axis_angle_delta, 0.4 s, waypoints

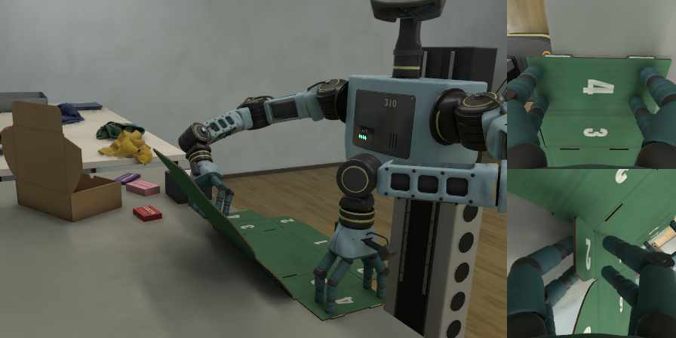R 472 -168 833, 4 72 -69, -67 54 51, 22, tips 19 -20 132, 19 19 131, -19 19 131, -19 -19 131. L 384 243 796, 1 0 -100, 100 -1 1, 98, tips 19 57 131, 19 -57 131, -19 -57 131, -19 52 132. Base. Camera 899 824 1210, -46 -86 -24, -88 47 2

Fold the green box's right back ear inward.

right position: -1.5 2.4 1.4; rotation: -0.71 0.20 -0.68 32.4; gripper: 2.1; thumb: 0.0 0.1 0.0; index: 0.0 0.0 0.0; middle: 0.0 0.0 0.0; ring: 0.0 0.0 0.0
left position: 0.0 0.1 -0.8; rotation: 0.05 0.96 0.28 0.5; gripper: 9.9; thumb: 0.0 0.0 0.0; index: 0.0 -0.1 0.0; middle: 0.0 0.0 0.1; ring: 0.0 0.5 0.0
base: 0.0 0.0 0.0
